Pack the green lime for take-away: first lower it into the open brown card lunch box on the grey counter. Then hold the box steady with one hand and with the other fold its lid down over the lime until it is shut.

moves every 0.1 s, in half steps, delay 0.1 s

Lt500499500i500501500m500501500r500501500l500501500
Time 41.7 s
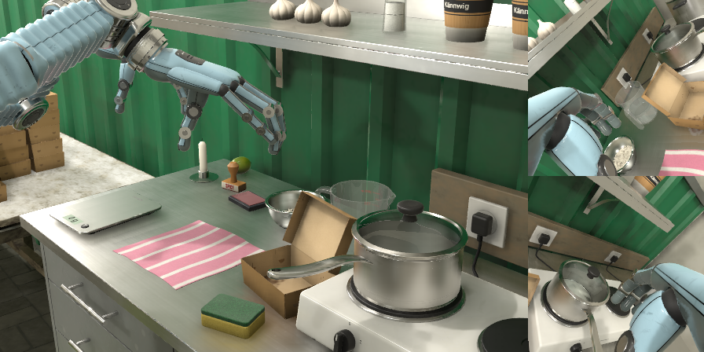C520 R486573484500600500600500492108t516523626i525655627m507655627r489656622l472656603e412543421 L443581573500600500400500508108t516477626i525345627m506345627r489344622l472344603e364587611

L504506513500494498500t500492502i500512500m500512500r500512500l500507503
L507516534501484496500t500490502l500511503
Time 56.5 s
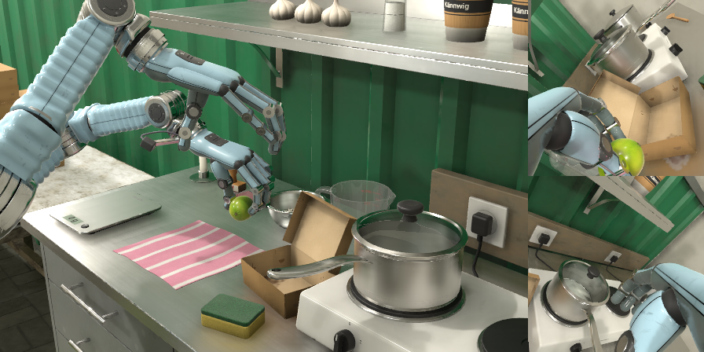C520 R486573484500600500600500492108t516523626i525655627m507655627r489656622l472656603e415572435 L487627550508600499418507556041t517440627i524382628m506383627r489388623l472385606e390605605

L528510420501536506500
L538516422501536506500
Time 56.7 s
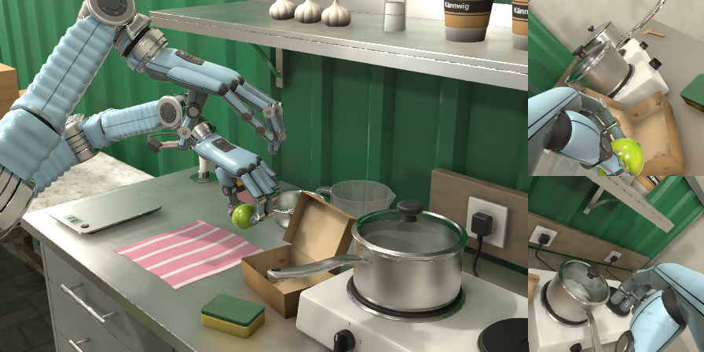C520 R486573484500600500600500492108t516523626i525655627m507655627r489656622l472656603e415572435 L490628541505600499426504567041t517440627i524382628m506383627r489388623l472385606e400609601

L551520427501536504500
L561522431501534504500
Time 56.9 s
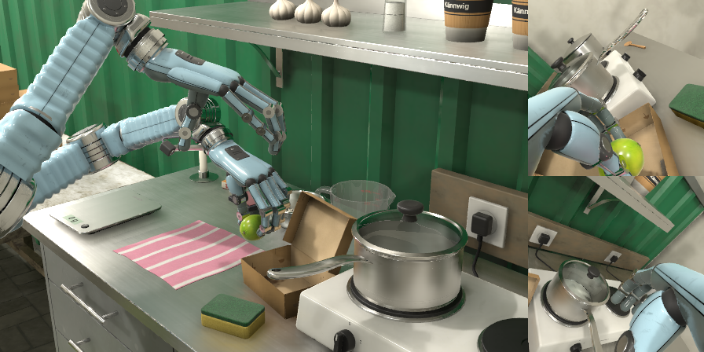C520 R486573484500600500600500492108t516523626i525655627m507655627r489656622l472656603e415572435 L494630535503600499434503575041t517440627i524382628m506383627r489388623l472385606e405611598

L554522444501528504500
L541518457502522502500
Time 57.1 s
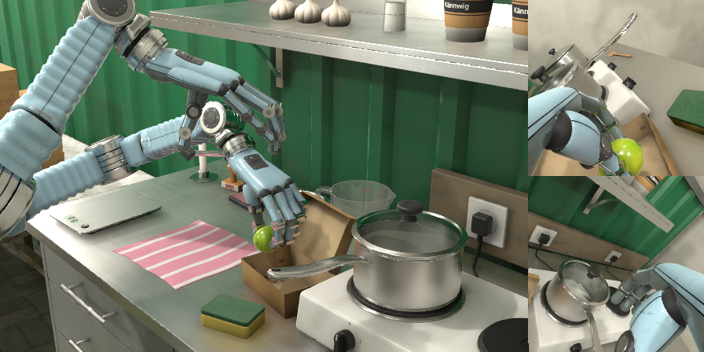C520 R486573484500600500600500492108t516523626i525655627m507655627r489656622l472656603e415572435 L501632527501600499444501583041t517440627i524382628m506383627r489388623l472385606e416614590

L523508478502512500500
hold
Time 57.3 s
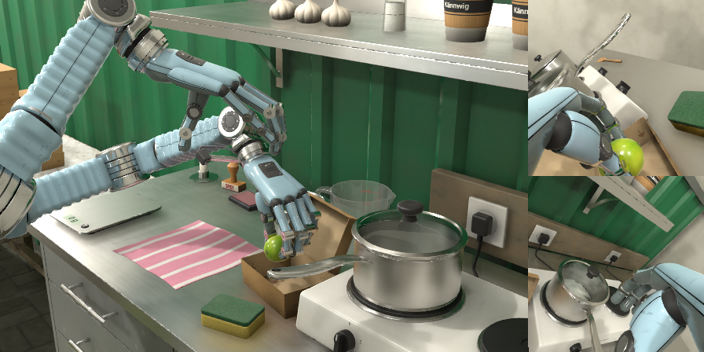C520 R486573483500600500600500491108t516523626i525655627m507655627r489656622l472656603e415572435 L504634523500600499450500587041t517440627i524382628m506383627r489388623l472385606e424616583

hold
R498498500
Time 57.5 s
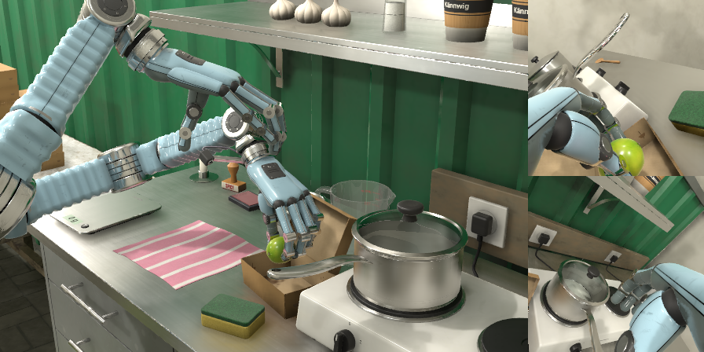C520 R486573484500600500600500492108t516523626i525655627m507655627r489656622l472656603e415572435 L505634523500600500450500587041t517440627i524382628m506383627r489388623l472385606e425616581

hold
hold
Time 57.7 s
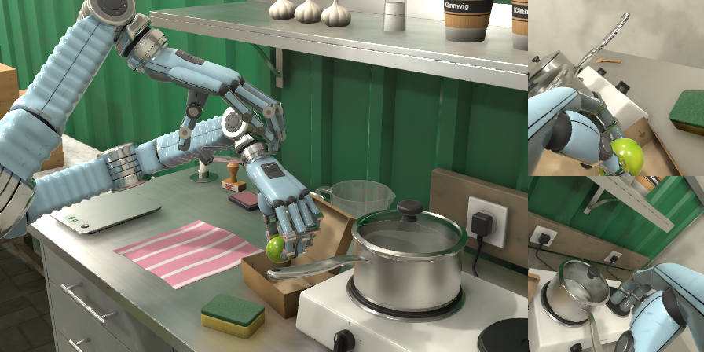C520 R486573484500600500600500492108t516523626i525655627m507655627r489656622l472656603e415572435 L505634524500600500450500587041t517440627i524382628m506383627r489388623l472385606e425616581

R498500500
L498498498
hold
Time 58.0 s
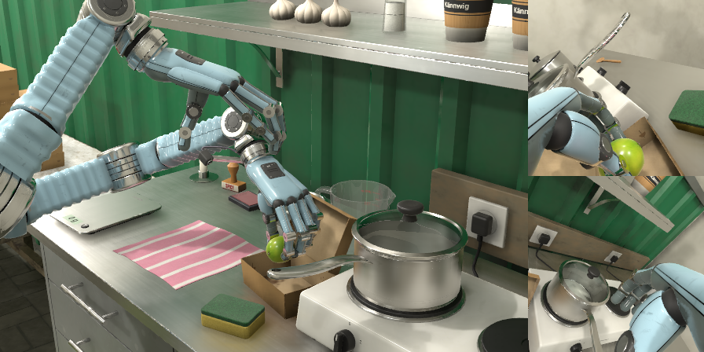C520 R486573484500600500600500492108t516523626i525655627m507655627r489656622l472656603e415572435 L505634524500600500450500587041t517440627i524382628m506383627r489388623l472385606e425616581

L498498500
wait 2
L498524500
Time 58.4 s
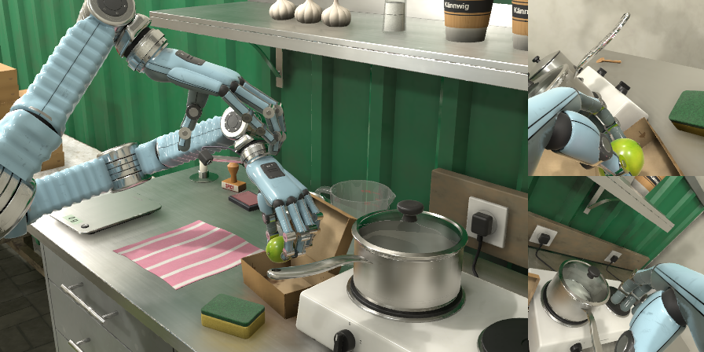C520 R486573484500600500600500492108t516523626i525655627m507655627r489656622l472656603e415572435 L505634523500600500450500587041t517440627i524382628m506383627r489388623l472385606e425616581

L498550500
L498560500e493522515
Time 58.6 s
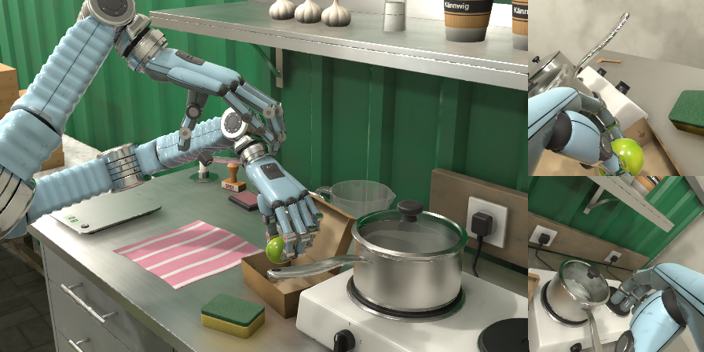C520 R486573483500600500600500492108t516523626i525655627m507655627r489656622l472656603e415572435 L505636523500600500450500587041t517440627i524382628m506383627r489388623l472385606e424617582

L498554500
L498540500
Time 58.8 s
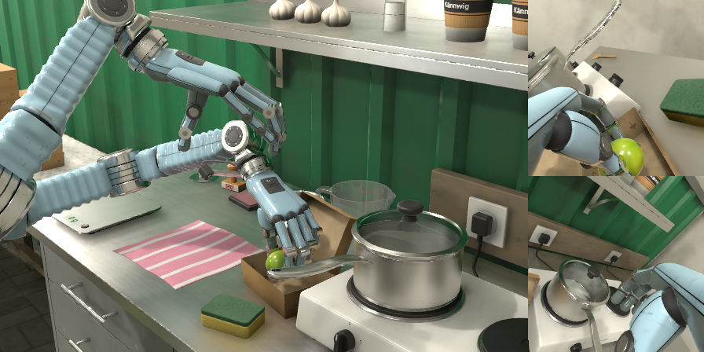C520 R486573484500600500600500492108t516523626i525655627m507655627r489656622l472656603e415572435 L505644523500600500450500587041t517440627i524382628m506383627r489388623l472385606e423620584

L500524500t500497500i500504499m500502499
L500512500t500499500i500501500m500501500
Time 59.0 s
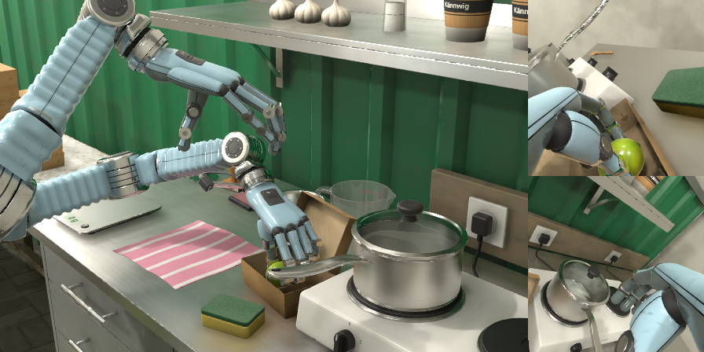C520 R486573484500600500600500492108t516523626i525655627m507655627r489656622l472656603e415572435 L505648523500600500450500587041t517440627i524382628m506383627r489388623l472385606e423622585

Lt500501500i500499500m500499500r500499500l500499500
Lt500503500i500497500m500497500r500496500l500496500
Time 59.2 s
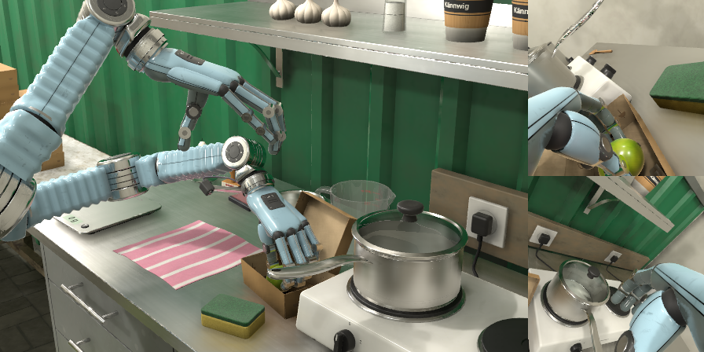C520 R486573484500600500600500492108t516523626i525655627m507655627r489656622l472656603e415572435 L505649523500600500450500587042t516441627i525382627m506382627r489388623l472385606e423622585

Lt500505500i500495500m500495500r500494500l500494500
Lt500510500i500490500m500490500r500484500l501488500
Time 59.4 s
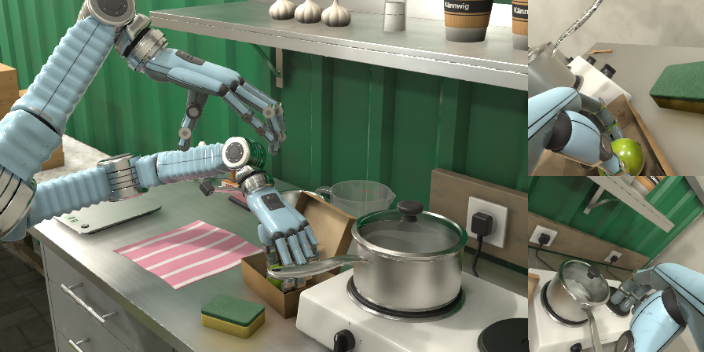C520 R486573484500600500600500492108t516523626i525655627m507655627r489656622l472656603e415572435 L505649523500600500450500587046t516442627i525380628m506380627r489386623l472382606e423622585

Lt500508500i500493500m500492500
Lt500505500l500492500
